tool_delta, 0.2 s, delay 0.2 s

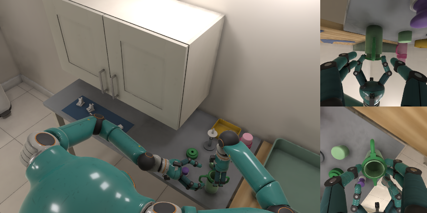R 261 957 576, -1 100 0, -5 0 -100, 51, tips 0 -35 145, 12 33 147, -12 35 147. L 191 963 578, 94 34 -4, 5 -1 100, 77, tips 0 48 146, 12 -46 147, -12 -46 147. Base. Camera 1063, 2 70 72, 100 -3 0

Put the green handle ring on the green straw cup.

R500500509500500500485t500511498i500491499m500490499 L500500500500500500501t500500500i500500500m500500500 B500500500
